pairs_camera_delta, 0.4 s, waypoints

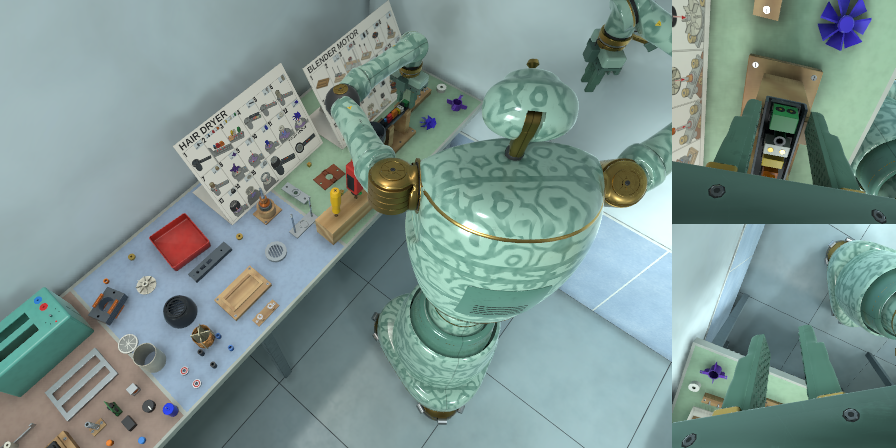R 646 -362 1187, 3 51 86, -2 86 -50, 25. L 225 -396 1490, 3 51 86, 75 55 -36, 37. Base. Camera 2029, -4 -50 -86

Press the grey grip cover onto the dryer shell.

R: position x=+0 y=+0 z=+0 | L: position x=+0 y=-3 z=-6 rotation rx=-0.2 ry=+0.0 rz=+0.0 grip=+4 | base forward=+0 left=+0 turn_left=+0.0
